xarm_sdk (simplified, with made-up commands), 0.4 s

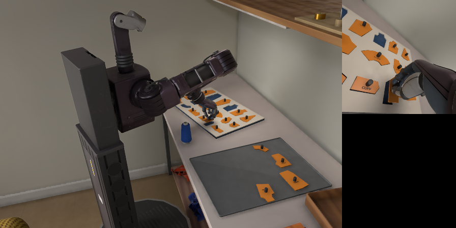R 438 -19 48, 1 -1 -100, 89 -46 1, 3, tips 12 31 104, 20 46 105, 5 48 105, -9 34 48, -18 34 43. Base. Camera -346 -1002 782, 43 76 -49, 84 -53 -8
arm.set_servo_cartesian([437.9, -18.5, 47.6, 179.4, 0.2, 62.6])
arm.set_gripper_position(35)
arm.move_thumb(12.5, 30.8, 104.2)
arm.move_index(20.5, 45.6, 105.4)
arm.move_middle(5.1, 47.7, 104.8)
arm.move_ring(-8.6, 34.1, 47.7)
arm.move_little(-18.0, 34.1, 43.5)
base.move(0.0, 0.0, 0.0)

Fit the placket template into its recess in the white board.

arm.set_servo_cartesian([437.3, -18.4, 37.6, 180.2, 0.3, 60.3])
arm.set_gripper_position(0)
arm.move_thumb(13.3, 38.8, 101.6)
arm.move_index(19.6, 41.6, 104.4)
arm.move_middle(4.6, 44.8, 103.8)
arm.move_ring(-8.8, 34.4, 47.7)
arm.move_little(-17.5, 34.1, 43.3)
